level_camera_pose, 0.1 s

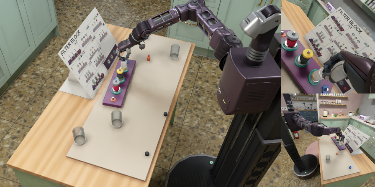R -48 1051 1209, 0 100 0, -100 0 0, 9, tips 12 28 104, 19 50 105, 5 51 105, -9 36 47, -18 35 43. Base. Camera 1168, 3 74 68, 100 -4 0
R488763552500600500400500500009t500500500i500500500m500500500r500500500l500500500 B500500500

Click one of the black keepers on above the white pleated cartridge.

R488766552500600500400500500000t503520492i499491497m500490495l501499501
